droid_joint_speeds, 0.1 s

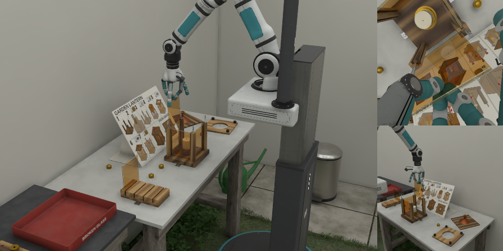R joints -4 21 119 1 40 3, 514 34 306, 0 1 -100, 100 0 0, 1, tips 0 -7 146, 90 -29 145, 6 8 148, -6 8 148, -89 -29 145. Torso joints 839. Base. Camera -481 1839 1073, 41 -82 -41, -89 -45 -1

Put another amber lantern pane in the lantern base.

[0.00, 0.17, 0.08, 0.01, -0.26, -0.01, 1.00, 0.000, 0.000, 0.000, 0.000, 0.000, 0.000, 0.000, 0.000, 0.000, 0.000, 0.000, 0.000, 0.000, 0.000, 0.000, 0.000, 0.000, 0.000, 0.00]
